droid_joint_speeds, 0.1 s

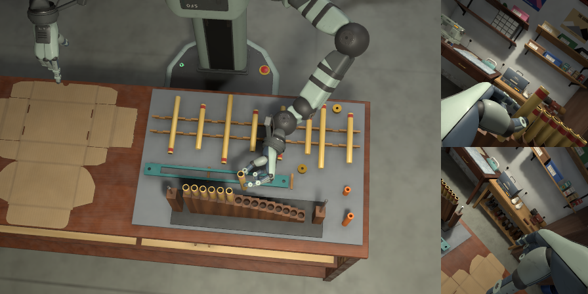R joints 165 16 33 55 78 -55 -65, 488 -277 535, 0 0 -100, 100 0 0, 60, tips 13 -11 103, 13 88 104, 5 37 63, -9 34 56. L joints 105 49 45 99 -33 27 2, 657 166 243, 54 -84 -3, -84 -54 -4, 6, tips 12 -26 104, 13 -51 105, 6 -38 53, -8 -36 46. Torso joints 676. Base. Camera 1064 211 1664, -33 -8 -94, -10 99 -5

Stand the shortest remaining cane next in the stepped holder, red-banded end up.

[0.01, 0.00, 0.01, 0.01, 0.01, 0.00, 0.00, 0.26, 0.000, 0.000, 0.000, 0.000, 0.000, 0.000, 0.000, 0.000, 0.000, 0.000, 0.000, 0.000, -0.15, -0.25, 0.08, -0.36, 0.00, 0.04, 0.19, 1.00, 0.000, 0.000, 0.000, 0.000, 0.000, 0.000, 0.000, 0.000, 0.000, 0.000, 0.000, 0.000, 0.000, 0.000, 0.000, 0.00]
